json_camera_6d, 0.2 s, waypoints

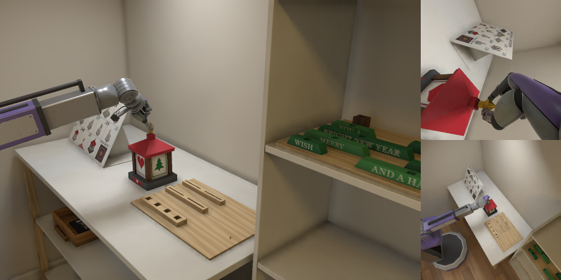R -232 -53 1471, 53 67 53, -43 -32 84, 2, tips 16 31 122, 15 64 122, 7 33 70, -8 29 64, -17 31 56. Base. Camera 1494, 1 -94 -35
{"arm": {"position": [-0.232, -0.053, 1.471], "rotation": [-0.731, 0.673, -0.115, -0.431, -0.324, 0.842], "gripper": 0.002, "thumb": [0.016, 0.031, 0.122], "index": [0.015, 0.064, 0.122], "middle": [0.007, 0.033, 0.070], "ring": [-0.008, 0.029, 0.064], "little": [-0.017, 0.031, 0.056]}, "base": [0.000, 0.000, 0.000]}

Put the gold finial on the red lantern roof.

{"arm": {"position": [-0.232, -0.050, 1.472], "rotation": [-0.731, 0.673, -0.115, -0.431, -0.324, 0.842], "gripper": 0.000, "thumb": [0.018, 0.047, 0.116], "index": [0.018, 0.049, 0.118], "middle": [0.007, 0.033, 0.070], "ring": [-0.008, 0.028, 0.064], "little": [-0.017, 0.030, 0.058]}, "base": [0.000, 0.000, 0.000]}
